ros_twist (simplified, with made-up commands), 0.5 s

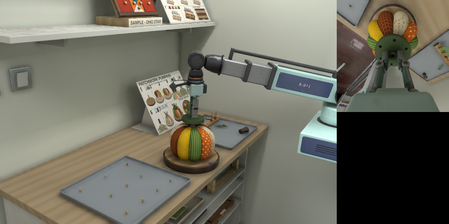R 562 316 220, 0 0 -100, 70 -71 0, 21. Base. Camera -81 1462 661, 53 -79 -32, -82 -56 2

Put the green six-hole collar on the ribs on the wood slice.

twist: {linear: {x: 0.000, y: 0.000, z: -0.024}, angular: {x: 0.00, y: 0.00, z: 0.00}}
gripper: {position: 0.000}
cmd_vel: {linear: {x: 0.000, y: 0.000}, angular: {z: 0.000}}
